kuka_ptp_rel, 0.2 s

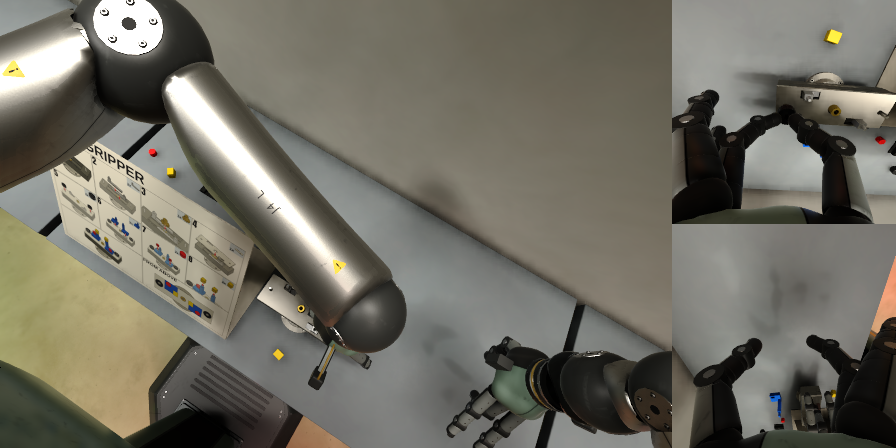R joints 114 77 -123 119 -79 0 -49, 404 -415 1006, -1 0 -100, -100 1 1, 52, tips 0 -35 145, 23 103 129, 0 34 147, -23 103 129. L joints 96 -17 -108 94 -69 4 111, 344 -161 961, 0 -1 -100, 1 100 -1, 7, tips 0 14 144, 23 -78 144, 0 -10 145, -23 -79 144. Torso joints 829. Base. Camera 274 -121 1582, 37 10 -93, 51 -85 11

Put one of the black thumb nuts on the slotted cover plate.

R: GRIP(51.7)
L: PTP_REL {A1 -0.26, A2 -0.56, A3 -0.44, A4 -0.81, A5 -0.16, A6 0.19, A7 -0.23}
L: GRIP(0.0)
